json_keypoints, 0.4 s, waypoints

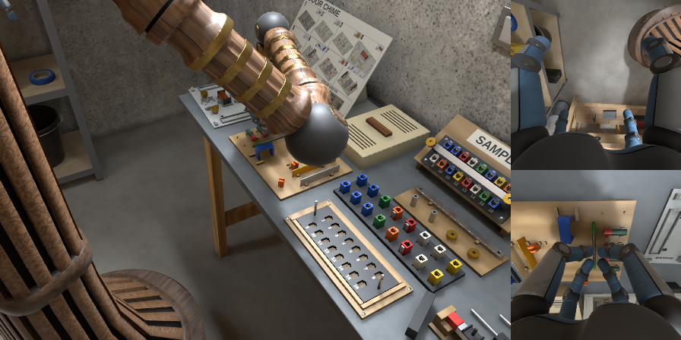R 550 -235 68, 1 1 -100, 95 31 1, 18, tips 0 -19 178, 18 0 178, 0 18 178, -19 0 178. L 292 653 278, 0 0 -100, 39 -92 0, 195, tips 0 110 179, 110 0 179, 0 -110 179, -110 0 179. Base. Camera -300 -779 788, 61 43 -66, 57 -82 0
{"right": {"points": [549.8, -236.0, 188.4, 532.5, -241.2, 68.3, 568.2, -229.5, 68.6], "thumb": [0.0, -19.4, 178.4], "index": [18.1, 0.2, 177.9], "middle": [0.1, 17.7, 178.0], "ring": [-18.5, 0.2, 177.8]}, "left": {"points": [292.3, 652.4, 397.9, 333.7, 553.3, 277.6, 250.6, 752.0, 278.1], "thumb": [0.0, 109.8, 178.8], "index": [109.8, 0.0, 178.8], "middle": [0.0, -109.8, 178.8], "ring": [-109.8, 0.0, 178.8]}, "base": [0.0, 0.0, 0.000]}

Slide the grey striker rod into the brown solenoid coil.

{"right": {"points": [549.1, -239.4, 182.6, 530.2, -245.7, 62.7, 567.6, -233.5, 62.6], "thumb": [0.0, -19.6, 178.5], "index": [19.7, 0.3, 178.8], "middle": [0.0, 19.3, 178.8], "ring": [-20.2, 0.4, 178.5]}, "left": {"points": [292.9, 653.5, 397.1, 334.2, 554.4, 276.8, 251.2, 753.1, 277.4]}, "base": [0.4, 0.0, 0.000]}
